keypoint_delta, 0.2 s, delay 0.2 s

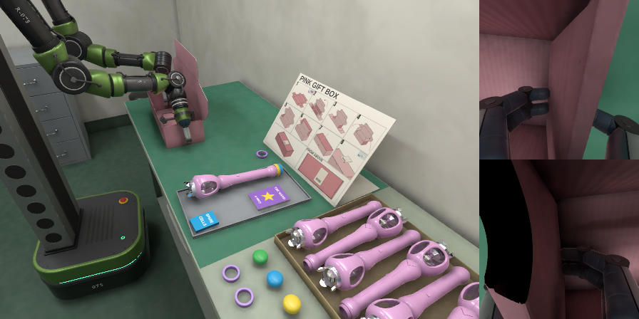R -214 619 977, 3 100 -5, -39 6 92, 2, tips 0 -10 127, 12 9 129, -12 9 129. L -361 609 1319, 0 100 0, -39 0 92, 19, tips 0 16 127, 12 -20 130, -12 -20 130. Base. Camera 628, 0 58 81, 100 0 0

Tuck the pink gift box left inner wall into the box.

R500509498496501505499501496t500504499i500497498m500497499 L499500503505499486493499515t500497499i500508497m500508497 B500500500
